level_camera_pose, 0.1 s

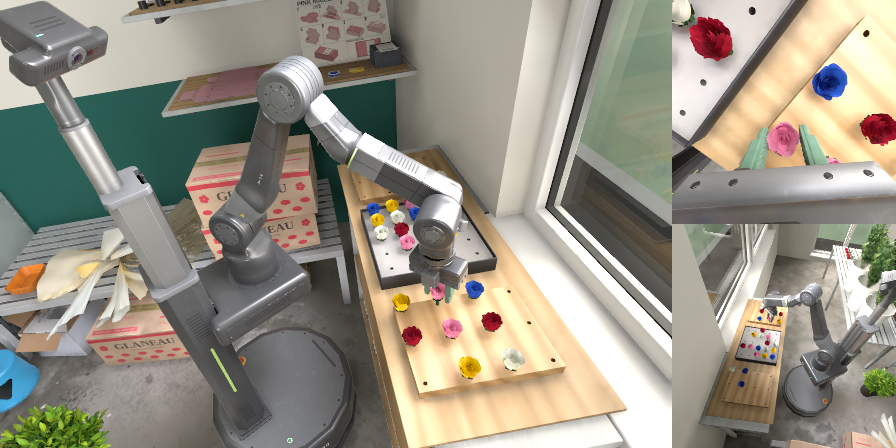R 148 677 572, 7 99 9, 79 0 -61, 39. Base. Camera 751, -8 62 78, 99 12 0
R537669393507599509579500439039 B500500500

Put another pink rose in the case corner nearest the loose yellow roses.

R535659395507599509579500439036
